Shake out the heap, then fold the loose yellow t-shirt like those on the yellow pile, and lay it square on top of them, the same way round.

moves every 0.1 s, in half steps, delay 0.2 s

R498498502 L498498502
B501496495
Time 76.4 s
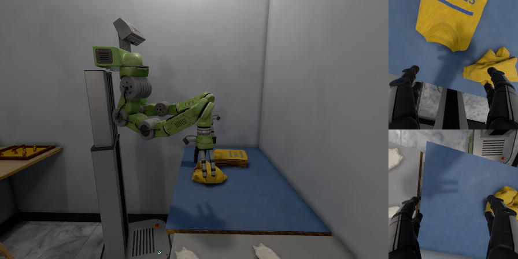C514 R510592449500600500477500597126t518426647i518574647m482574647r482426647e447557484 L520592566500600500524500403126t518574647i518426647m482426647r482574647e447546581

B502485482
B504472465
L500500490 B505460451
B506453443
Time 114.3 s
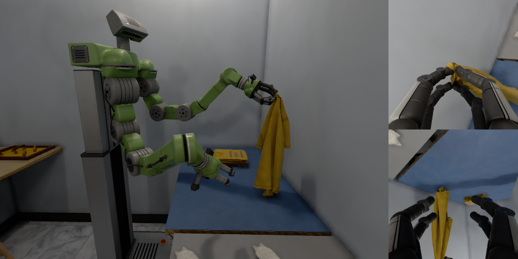C514 R522586418546564561420500560070t518457646i518543646m482543646r482457646e446578432 L594521483579541455441570460000t520511646i518496646m482492647r482506647e488544533

hold
hold
hold
hold
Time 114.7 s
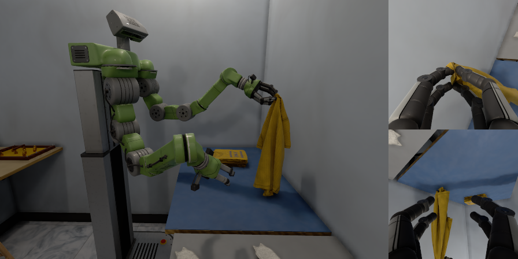C514 R522586418546564561420500560070t518457646i518543646m482543646r482457646e446578432 L594521483579541455441570460000t520511646i518496646m482492648r482506647e488544533

hold
hold
hold
hold
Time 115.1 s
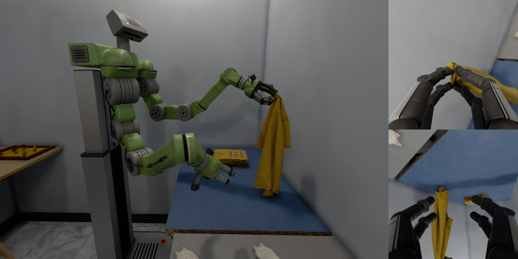C514 R522586418546564561420500560070t518457646i518543646m482543646r482457646e446578432 L594521483579541455441570460000t520511646i518496646m482492647r482506647e488544533

hold
hold
R496498500498498500500 L494510504502500502500
R494498498496498500500 L492524504502500504500
R492498496494498502500 L486542502504498506500e504540494
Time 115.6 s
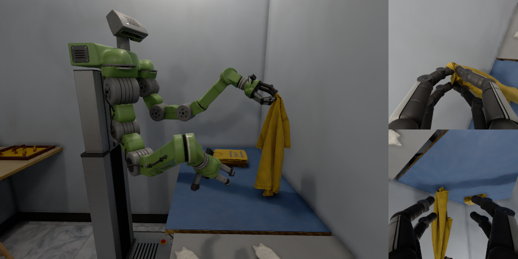C514 R522586418545565561420500560070t518457646i518543646m482543646r482457646e446577432 L594522483579542455441570460000t520511646i518496646m482492647r482506647e487544533

R488498492492498502500 L478556501506496508500
R486498492490496502500 L470568503508496512500
R484496491488494504500 L464572503508498514500
R484498491486494504500 L456574505508500512500
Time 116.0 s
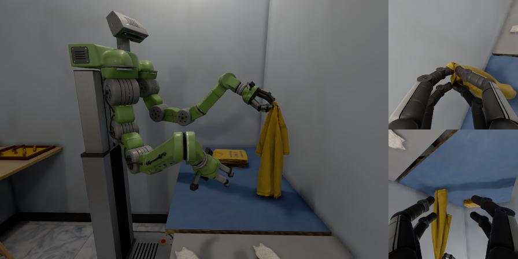C514 R520587416544568558419502558070t518457646i518543646m482543646r482457646e445574432 L590534483577548459437567461000t520511646i518496646m482492647r482506647e485552532

R484500491486494504500 L448572504508502510500
R484502489488494504500 L444568504508502510500
R484504489488494504500 L440566502506502510500e456532511
R484504489486494504500 L436562504506502510500
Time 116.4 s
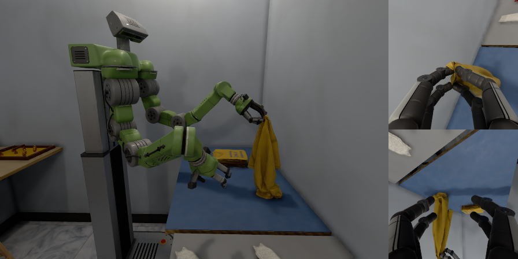C514 R517587413539575554416505554070t518457646i518543646m482543646r482457646e444567434 L580550484573556461432564465000t520511646i518496646m482492647r482506647e477561533

R484504491486494504500 L434558504508502510500
R484506493488494504500 L432558504508502512500
R486506494488496504500 L432556504506502510500
R486506494488496504500 L432556504506502510500
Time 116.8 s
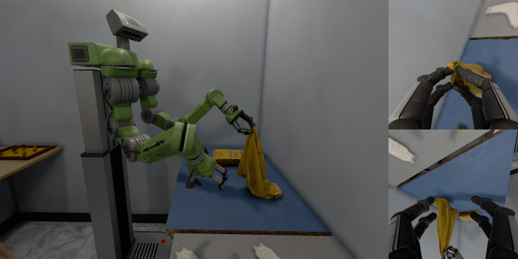C514 R514589411535580548413508549070t518457646i518543646m482543646r482457646e444564435 L566563484568563463427560469000t520511646i518496646m482492647r482506647e467568536

R486504494488494504500 L432556502508504510500
R486504496488494504500 L432554504508504510500
R486504498488494504500 L432556504506502510500
R484504499488494504500 L432556504506502512500
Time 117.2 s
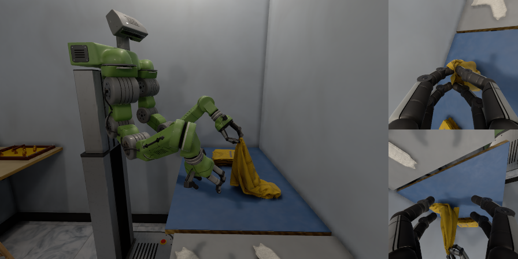C514 R511590409531585542411510545070t518457646i518543646m482543646r482457646e443562436 L551575485562570465422557474000t520511646i518496646m482492647r482506647e456574539

R486504500488494504500 L434558502508502512500
R486504498490494504500 L436558504508500514500
R486504500490492502500 L436560504507500516500
R486504500490492502500 L436560504507502516500
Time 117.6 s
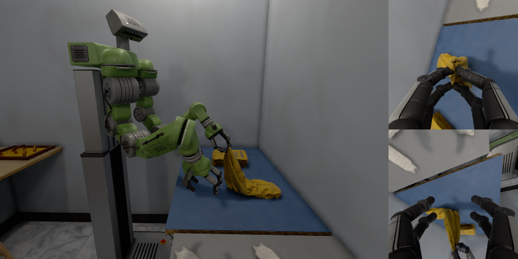C514 R508592408527589536409511541070t518457646i518543646m482543646r482457646e442561438 L537588485556576468417551477000t520511646i518496646m482493647r482506647e446578543

R486506502492494504500 L434560502507502516500
R486504502492494504500 L434558502507500516500
R486504502492492504500 L434558504507500516500
R486504502490492504500 L434558504507500516500
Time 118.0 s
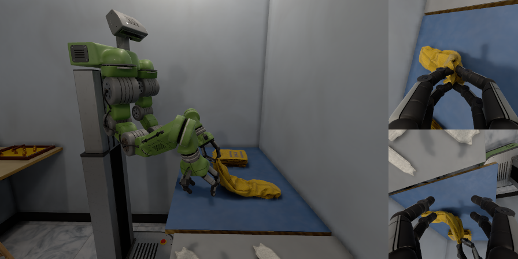C514 R506593408523592532407511535070t518457646i518543646m482543646r482457646e440560440 L523601486547584472412542479000t520511646i518496646m482492647r482506647e439580546

R486504504490494504500 L434558504507500516500
R488504504492494502500 L434558504507502516500
R486504504492492502500 L434558504507502516500
R486504504490492504500 L434558502507500516500
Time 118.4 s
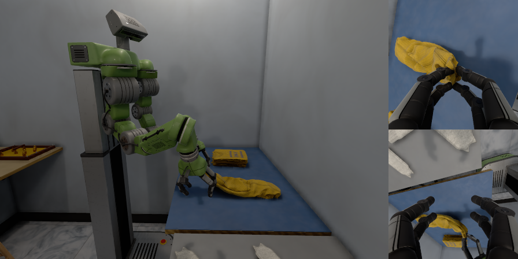C514 R503594408519594527405511529070t518457646i518543646m482543646r482457646e439560442 L509614486537590477407533482000t520511646i518496646m482492647r482506647e433582551

R486504506490494504500 L434556502507500516500
R488504506492494502500 L440550502508502514500
R490504506494494502500e496510506 L446544504506502512500
R492502506496496502500 L460534503504500510500
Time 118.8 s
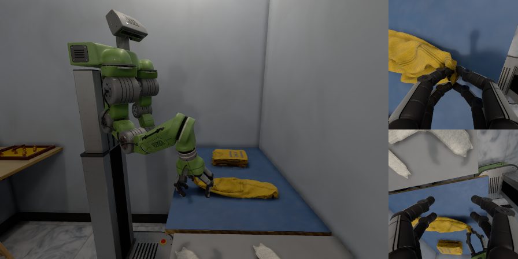C514 R500596408516596521403511524070t518457646i518543646m482543646r482457646e437560445 L496626487526595483404524484000t520511646i518496646m482492647r482506647e429583554

R494500504496496502500 L472522501502500508500
R496498502 L484510499
L494504502500500502500
hold
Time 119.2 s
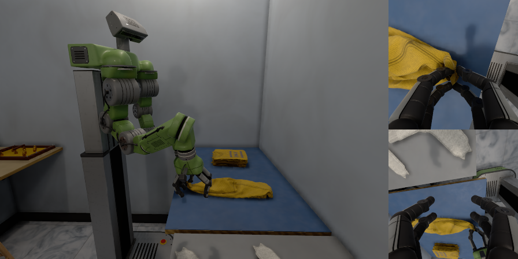C514 R499596409514597519403510521070t518457646i518543646m482543646r482457646e436561446 L489632487521596484403519485000t520511646i518496646m482492647r482506647e428584555

hold
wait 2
L498502502t498460470i500550448m500554445r500448446
L498504502t498477486i500531476m500535473r500467474
L498506502t499504498i500494497m500498495r500504496
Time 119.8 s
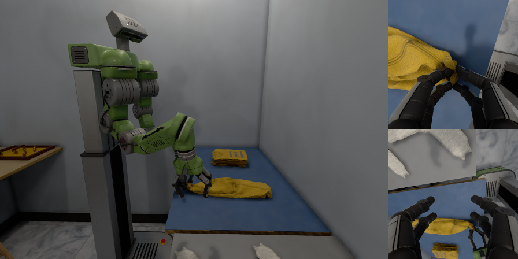C514 R499596409514597519403510521070t518457646i518543646m482543646r482457646e436561446 L489632487521597484403518484000t520511646i518496646m482492647r482506647e428584555

L498506500t499517501i500477501m500480499r500522500
Lt499520502i500473501m500477500r500526501
Lt499517502i500476502m500478501r500524502
Lt500505501i500490501m500491501r500509501
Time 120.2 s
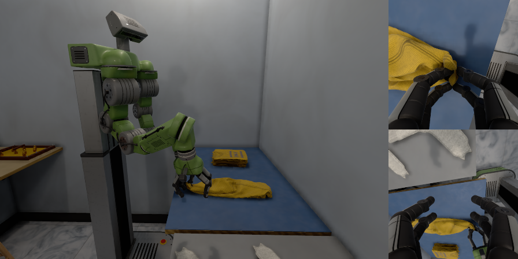C514 R499596409514597519403510521070t518457646i518543646m482543646r482457646e436561446 L489633487521597484403518484017t519519645i518486645m482485645r482514645e428585555

Lt500499500i500499500m500499500r500501500
hold
Li500502500r500498500
L498500502
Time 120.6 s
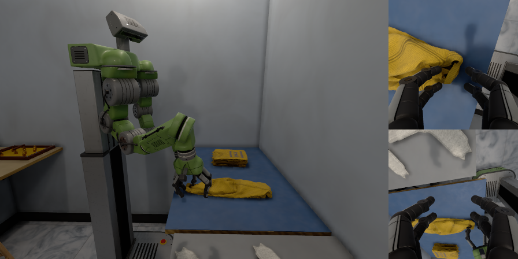C514 R499596409514597519403510521070t518457646i518543646m482543646r482457646e436561446 L489633487521597484403518484042t519528647i518471647m482471646r482529646e428585555

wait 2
R500498504498498500500t500503500i500497500m500497500r500503500 L496486502500498500500t500502500i500498500m500498500r500502500
R502498508498494500500t500509500i500491500m500491500r500509500 L494470504500494502500
R504498514498488500500i500492500m500492500r500508500 L490452506500490504500t500502500
R507500518496484498500t500513498i500481497m500481497r500519497 L490438508502486506500
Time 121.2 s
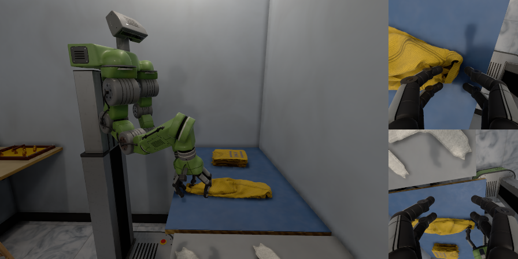C514 R500596409514597519403510520068t518458646i518542646m482542646r482458646e436561446 L489631487521597484403518483042t519529647i518471647m482471646r482529646e428584555

R511500524494478498500t500501500i500499500m500499500r500501500 L490430512500480508500r500501500
R513500532492474498500t500503501i500497501m500497501r500503501 L489432518500474510500
R513500536492472498500t500517496i500478494m500478494r500522494 L495446524498468510500
R511500538492470498500t500501501i500499501m500499501r500501501 L501460528494466510500
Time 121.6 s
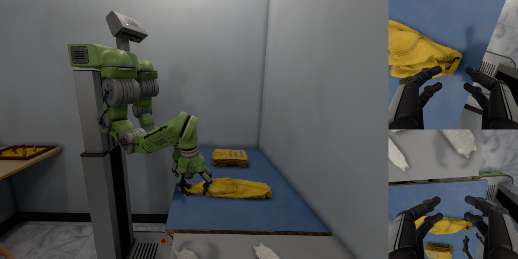C514 R502596413512598517401512506045t518468646i518530645m482530645r482470645e436561447 L487619489518597486405513472044t519530647i518470647m482470646r482530646e429580554

R513502540494470500500t500498501e502512508 L505468534492464510500e490472512
R513504544494470500500t500491502 L507472538494464510500e490470512
R513506544494472498500 L511476540494464508500
R510508546494472498500 L513480542494464508500
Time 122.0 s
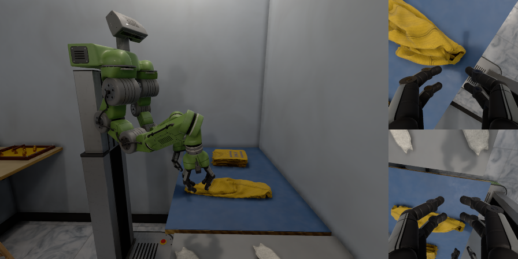C514 R505597421510598515402512484040t518471647i518527646m482527646r482473646e437562449 L487610495514598486415505448044t519530647i518470647m482470646r482530646e428575555

R510506546494472498500 L515480543494466508500
R510508546494470500500 L517482541494466508500
R510510546494470500500 L517488539494464508500
R510510546494470498500 L517490537494464508500
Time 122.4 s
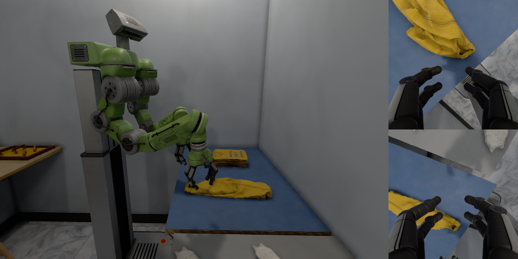C514 R507599431508599511408512463044t518469646i518530647m482530647r482470647e436563452 L491606504512598484431497428044t519530647i518470647m482470646r482530646e426574556

R510510546496470498500 L517494533494464508500
R511508544496472498500 L515496529494464510500
R509510542496472500500 L515498525494464508500
R509510542496470500500 L515498523494464508500
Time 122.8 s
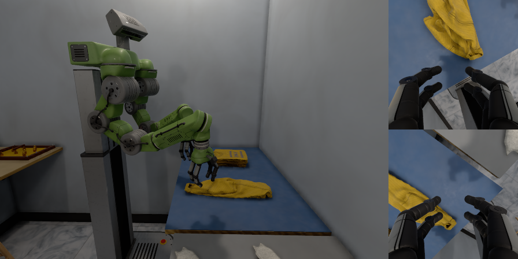C514 R510601440506599509419510443044t518469646i518530647m482530647r482470647e436564453 L494604511510598482453489413044t519530647i518470647m482470646r482530646e426574556

R509512544496470500500 L515500523496466508500
R509514544496470502500 L515500523496466508500
R507516542496472502500 L517500523494464508500
R507516542496472500500 L517498521494464508500
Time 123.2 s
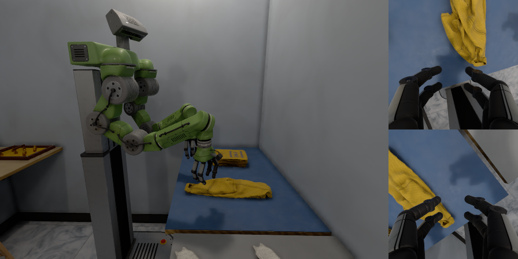C514 R512604449504600506433507426044t518469646i518530647m482530647r482470647e437564455 L498604516509598480477483404044t519530647i518470647m482470646r482530646e428575555

R507516542496470500500 L515498519496464508500
R507518542496470500500 L515500519496464508500
R507520542496472500500 L517500517494464508500
R505520542498472500500 L518498515494466508500
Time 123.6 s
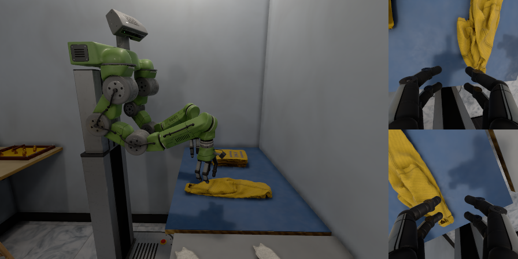C514 R514608458502600503450504413044t518469646i518530647m482530647r482470647e439565456 L502604520508597478505478403044t519530647i518470647m482470646r482530646e430576554

R505518538498474502500 L518498513496468508500
R503516532498476502500 L516498511496472506500
R503512524498482500500 L510498506496480504500
R499508518498488500500 L506500506498486504500
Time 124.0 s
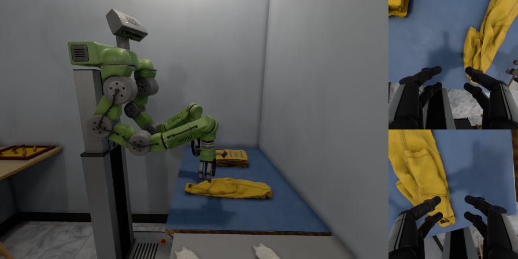C514 R516612467500600501469501405044t518469646i518530647m482530647r482470647e441566458 L506604523508597476530475408044t519530647i518470647m482470646r482530646e434577554

hold
R498500502 L500498500500498500500
hold
hold
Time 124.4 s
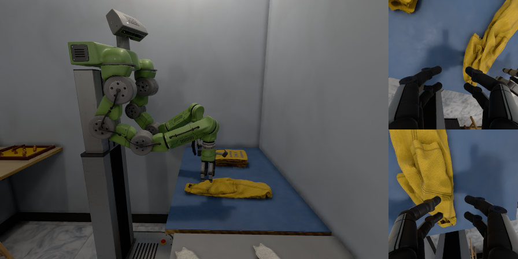C514 R516614470500600500476500403044t518469646i518530647m482530647r482470647e442566459 L508604524508597475538474411044t519530647i518470647m482470646r482530646e435577553

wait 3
R498498498
hold
hold
R500500500
hold
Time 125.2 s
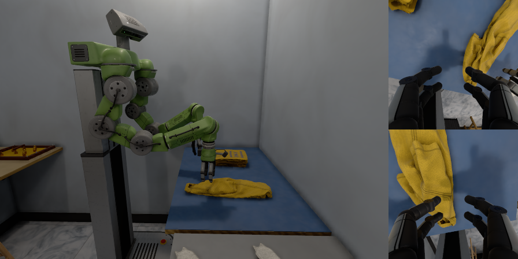C514 R516614469500600500476500403044t518469646i518530647m482530647r482470647e442566459 L508604524508597475538474411044t519530647i518470647m482470646r482530646e435577553

R498502502t500502500i500496499m500496499r500504499
R498508502t500512497i500482495m500482495r500518495
R498518504t500503500i500495499m500495499r500505499
R500528506i500502501m500502501r500498501
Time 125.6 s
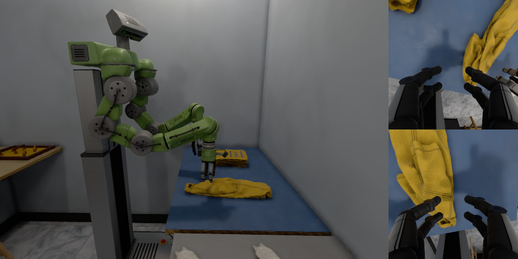C514 R516615469500600500476500403037t518472646i518526646m482526646r482474646e442567459 L508604524508597475538474411044t519530647i518470647m482470646r482530646e435577553

R500536508500498498500e496510500 Le500502500
R500542508
R500544508t500499500
R500544508
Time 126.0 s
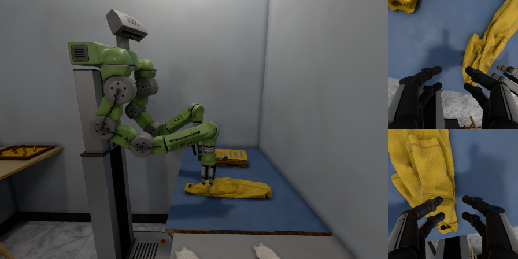C514 R517622471500600500477500403038t518473646i518527647m482527647r482473647e441569459 L508604524508597475538474411044t519530647i518470647m482470646r482530646e435577553

R498544508i500501500m500501500r500499500
R498538506
R498530504
R498522502
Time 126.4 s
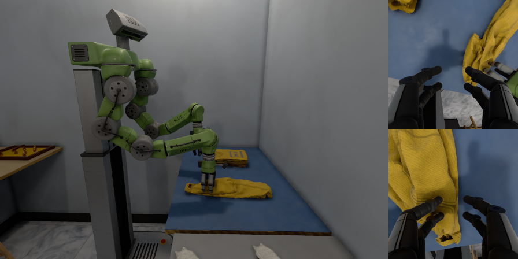C514 R517632472500600500477500403039t518472646i518528647m482528647r482472647e441573459 L508604524508597475538474411044t519530647i518470647m482470646r482530646e435577553

R498514502
hold
hold
hold
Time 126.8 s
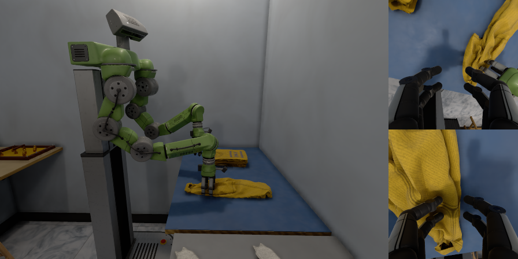C514 R517635473500600500477500403039t518472646i518528647m482528647r482472647e441574459 L508604524508597475538474411044t519530647i518470647m482470646r482530646e435577553

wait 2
Rt500504500i500495500m500495500r500505500
hold
Rt500504500i500495500m500495500r500505500
Rt500504500i500495500m500495500r500505500
Rt500504500i500495500m500495500r500505500
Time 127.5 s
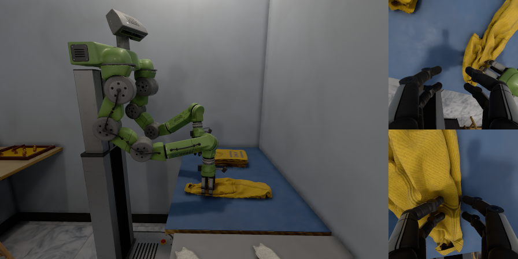C514 R517635473500600500477500403031t518476646i518524647m482524647r482476647e441574459 L508604524508597475538474411044t519530647i518470647m482470646r482530646e435577553

Rt500504500i500495500m500495500r500505500
Rt500504500i500495500m500495500r500505500
Rt500504500i500495500m500495500r500505500
Rt500504500i500495500m500495500r500505500
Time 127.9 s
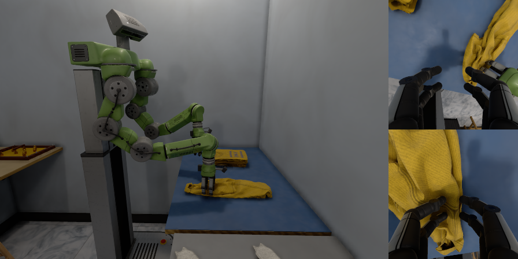C514 R517635473500600500477500403022t518481646i518518647m482518647r482481647e441574459 L508604524508597475538474411044t519530647i518470647m482470646r482530647e435577553

Rt500504500i500495500m500495500r500505500
Rt500504500i500495500m500495500r500505500
Rt500504500i500495500m500495500r500505500
Rt500504501i500495500m500494500r500506500
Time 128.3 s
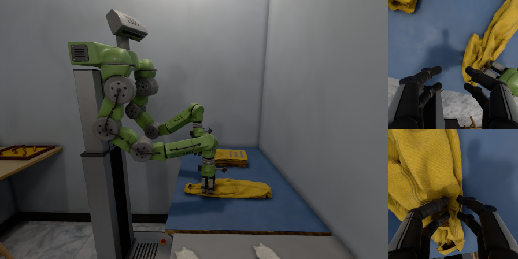C514 R517635473500600500477500403011t518485646i518513647m482513647r482487647e441574459 L508604524508597475538474411044t519530647i518470647m482470646r482530646e435577553

Rt500504501i500494500m500494500r500506500
Rt500505500i500494500m500494500r500506500
Rt500506499i500494499m500493499r500507499
Rt500507499i500493499m500492498r500509498
